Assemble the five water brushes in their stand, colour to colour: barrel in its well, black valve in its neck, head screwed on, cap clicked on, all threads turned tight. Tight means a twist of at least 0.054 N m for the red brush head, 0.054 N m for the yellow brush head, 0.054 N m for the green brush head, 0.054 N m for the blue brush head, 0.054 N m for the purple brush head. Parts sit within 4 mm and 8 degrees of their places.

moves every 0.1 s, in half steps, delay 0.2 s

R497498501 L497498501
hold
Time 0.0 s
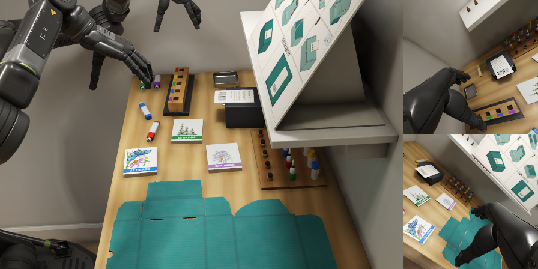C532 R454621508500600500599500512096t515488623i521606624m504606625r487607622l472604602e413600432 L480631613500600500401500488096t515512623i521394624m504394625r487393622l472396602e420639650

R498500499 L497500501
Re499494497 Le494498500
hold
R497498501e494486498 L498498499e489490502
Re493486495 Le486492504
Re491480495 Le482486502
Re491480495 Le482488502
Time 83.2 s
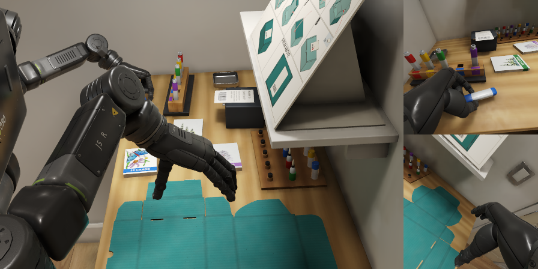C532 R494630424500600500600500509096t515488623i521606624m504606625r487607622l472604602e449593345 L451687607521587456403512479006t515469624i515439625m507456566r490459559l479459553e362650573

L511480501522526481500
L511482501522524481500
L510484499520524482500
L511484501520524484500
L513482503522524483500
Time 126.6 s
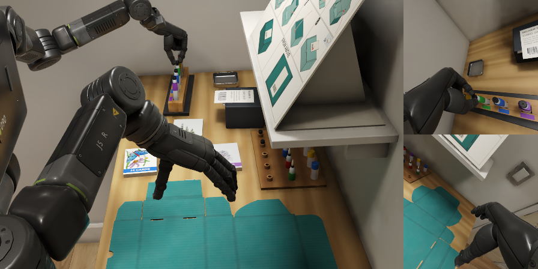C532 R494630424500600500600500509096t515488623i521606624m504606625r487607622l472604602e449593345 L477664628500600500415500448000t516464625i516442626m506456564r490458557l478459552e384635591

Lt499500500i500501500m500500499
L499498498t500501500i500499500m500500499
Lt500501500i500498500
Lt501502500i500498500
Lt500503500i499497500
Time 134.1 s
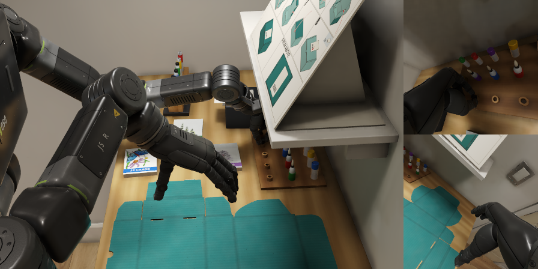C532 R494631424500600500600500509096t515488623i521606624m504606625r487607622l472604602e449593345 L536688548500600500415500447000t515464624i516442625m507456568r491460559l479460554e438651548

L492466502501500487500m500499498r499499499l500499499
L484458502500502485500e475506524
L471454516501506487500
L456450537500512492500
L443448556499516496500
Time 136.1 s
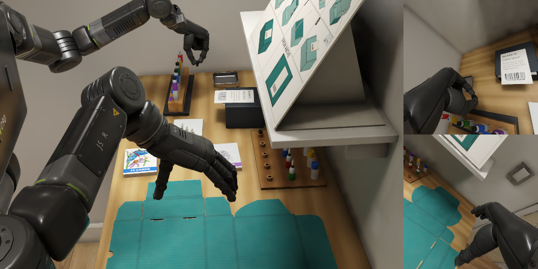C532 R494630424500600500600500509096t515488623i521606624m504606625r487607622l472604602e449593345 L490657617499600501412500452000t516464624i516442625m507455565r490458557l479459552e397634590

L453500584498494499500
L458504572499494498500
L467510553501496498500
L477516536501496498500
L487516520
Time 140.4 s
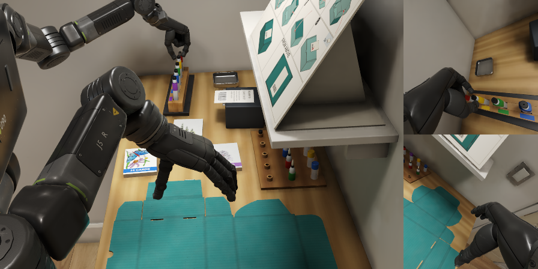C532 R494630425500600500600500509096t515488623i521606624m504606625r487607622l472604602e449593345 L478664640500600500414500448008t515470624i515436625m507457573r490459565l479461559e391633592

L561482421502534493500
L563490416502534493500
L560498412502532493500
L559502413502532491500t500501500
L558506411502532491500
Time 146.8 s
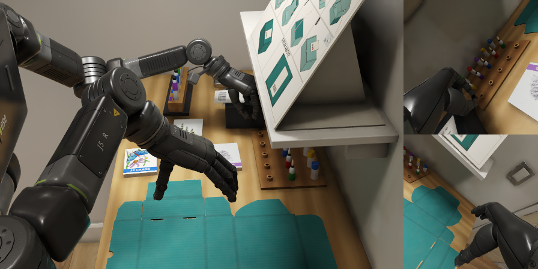C532 R494631424500600500600500509096t515488623i521606624m504606625r487607622l472604602e449593345 L527676563526597499411524539001t515465624i516443625m507455565r490458557l478458552e421648570

L450472522495480468500
L449472527493480469500
L445470532494478471500
L443468541493476475500
L443466556491478484500
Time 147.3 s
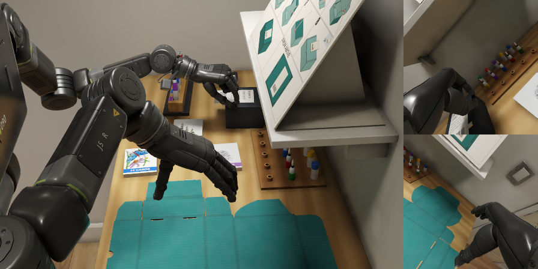C532 R494631424500600500600500509096t515488623i521606624m504606625r487607622l472604602e449593345 L516668569552585502416551521001t515465624i516443625m507455565r490458557l478458552e397656572

L445466572489482497500e450494508
L451466584489486512500
L461472590488492524500
L472478591490496532500
L479484589490498538500
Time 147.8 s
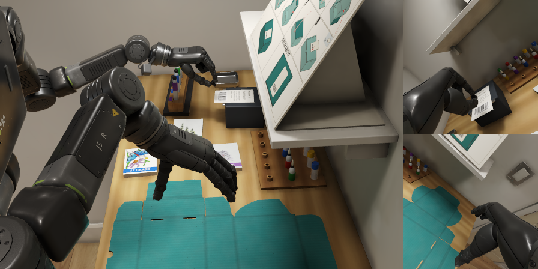C532 R494630424500600500600500509096t515488623i521606624m504606625r487607622l472604602e449593345 L502660586556583504417555502001t515465624i516443625m507456565r490458557l478458552e382656572

L481486588492498538500
L482488590493496535500
L477490594495492533500
L472490599496488528500
L468492600498484521500
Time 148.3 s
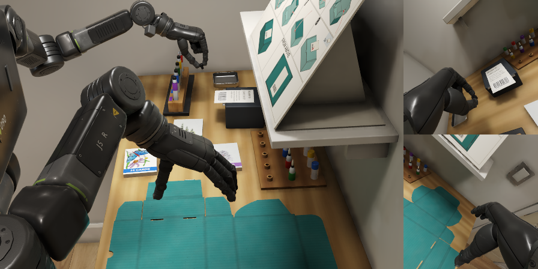C532 R494630424500600500600500509096t515488623i521606624m504606625r487607622l472604602e449593345 L495657610527596498404527496001t515465624i516443625m507455565r490458557l478458552e386638589

L466494601502478514500
L464496600503474512500
L461498598503474512500
L464500587501476512500
L469504575499478513500
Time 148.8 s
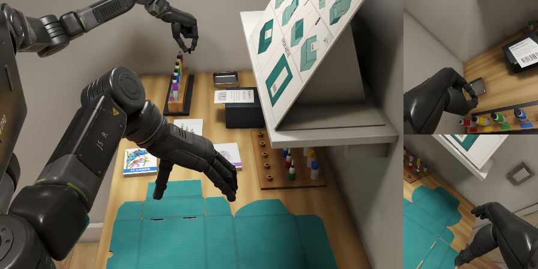C532 R494630425500600500600500509096t515488623i521606624m504606625r487607622l472604602e449593345 L485656637511599500403511478001t515465624i516443625m507455565r490458557l478458552e391626595

L476512555499484513500
L484518538501488510500
L491518519500494508500
hold
L500500500
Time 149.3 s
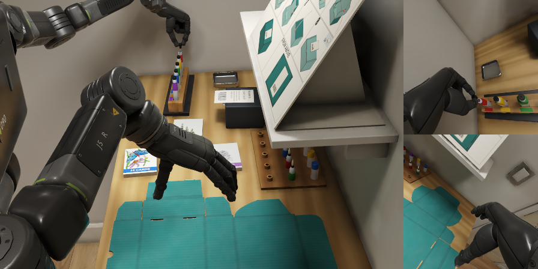C532 R494630424500600500600500509096t515488623i521606624m504606625r487607622l472604602e449593345 L478660653501600500407501464001t515465624i516443625m507455565r490458557l478458552e395621597

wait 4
L501496496
hold
hold
hold
L499500498
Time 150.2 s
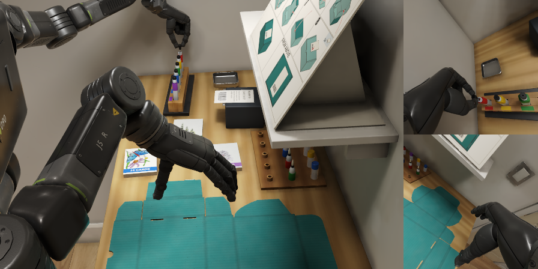C532 R494630424500600500600500509096t515488623i521606624m504606625r487607622l472604602e449593345 L478660653500600500407500464001t515465624i516443625m507456565r490458557l478458552e397621597

L499504496
L499506496
L499506496
L499508498
L499508498
L499508498
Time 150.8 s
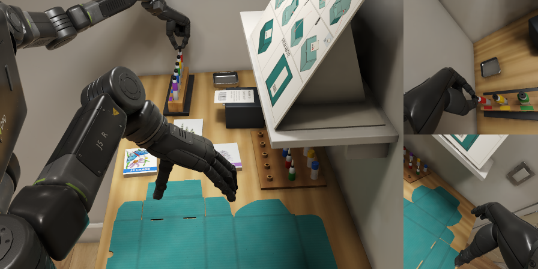C532 R494630424500600500600500509096t515488623i521606624m504606625r487607622l472604602e449593345 L478662653500600500407500464001t515465624i516443625m507456565r490458557l478458552e396622597

L499508498
L499506498t501496499i501503499
Lt500499500i500501500
Lt500501500i500499500
Lt500502500i500499500
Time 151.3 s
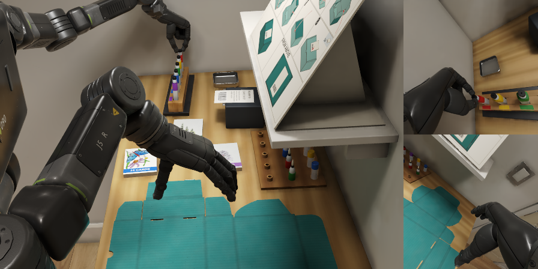C532 R494630424500600500600500509096t515488623i521606624m504606625r487607622l472604602e449593345 L478665653500600500407500463001t515465624i516442626m507456565r490458557l478458552e396623596

Lt500503500i500498500
Lt500503500i499497500
Lt500503500i499495500m500501503r500500502l500500502
Lm500502504r500500504l501503503
Lm500502505r500501504l501502504
Lm500502504l500501502
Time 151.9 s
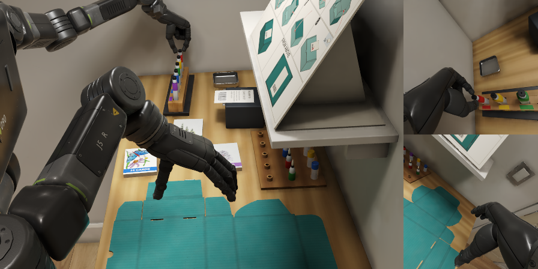C532 R494630424500600500600500509096t515488623i521606624m504606625r487607622l472604602e449593345 L478665653500600500407500463007t515469625i515439626m507456565r490458557l478458552e396623596

Lm500500502r500500502l500500502
Lm500500502r500500502
Ll501500502
Lm499500502r500500502
Lr500500502l501500502
L499494498m500499501
L500476494m500499501r500501501
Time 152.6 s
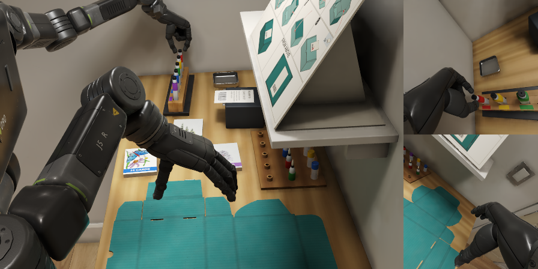C532 R494630424500600500600500509096t515488623i521606624m504606625r487607622l472604602e449593345 L478665653500600500407500463008t515470625i515436626m506458572r490458564l479461558e396623596

L501458487m500499501r500501501l500500501
L500448465m500499501
L500452442m500499501r500501501
L500462440
L499470452
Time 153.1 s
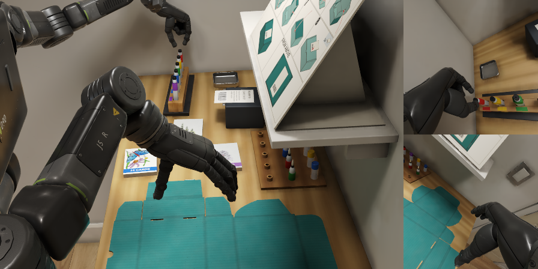C532 R494630424500600500600500509096t515488623i521606624m504606625r487607622l472604602e449593345 L478657648500600500407500463008t515470625i515436626m506457574r490459566l479461560e394621597

L501484475
hold
L501498498
hold
hold
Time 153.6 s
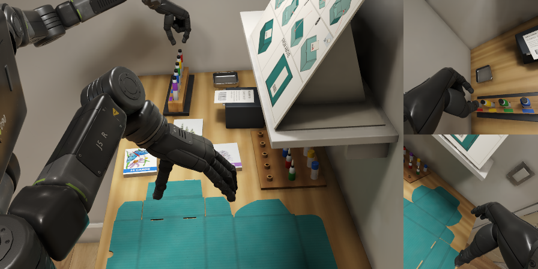C532 R494630424500600500600500509096t515488623i521606624m504606625r487607622l472604602e449593345 L479652640500600500407500463009t515470625i515436626m506456574r490460566l479461560e389620598

Lt500502500i500498500m500500501
Lt500510502i500488502m499499510
Lt500525502i502475502m498486535
Lt500533500i505469500m498464547
Lt500532497i505472497m499443538
Li507483496m502456517
Lm502473502
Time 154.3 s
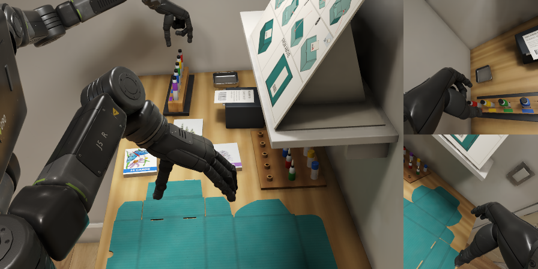C532 R494630424500600500600500509096t515488623i521606624m504606625r487607622l472604602e449593345 L479652640500600500407500463062t515498626i518407627m504435617r490460566l479461560e389620598

Lm502488499
hold
hold
Lm500499500
hold
